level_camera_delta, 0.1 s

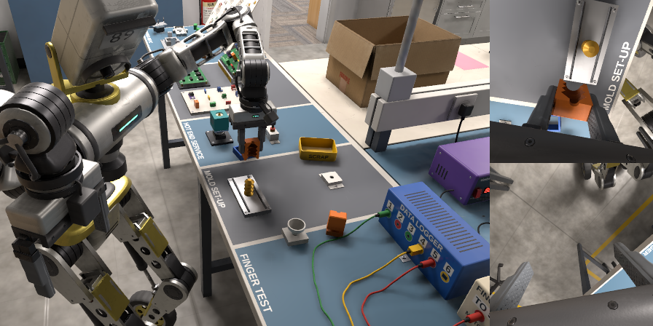R -210 435 380, 0 100 0, 32 0 95, 110. L 41 603 905, 1 100 1, -96 1 -27, 40. Base. Camera 723, 2 59 81, 100 -4 0

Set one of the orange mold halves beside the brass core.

R500500500 L489531470499494500492 B500500500
